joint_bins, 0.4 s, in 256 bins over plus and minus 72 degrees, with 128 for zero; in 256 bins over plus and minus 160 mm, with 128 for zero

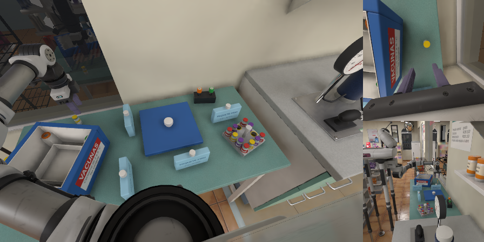R joints -64 98 92 75 81 90 77, 789 268 122, 0 -1 -100, 100 3 0, 44. Torso joints 614. Base. Head -16 52. Camera 243 -20 598, 59 -17 -79, -27 -96 0

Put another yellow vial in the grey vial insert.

133 124 131 108 131 126 143 103 128 128 128 128 128 128
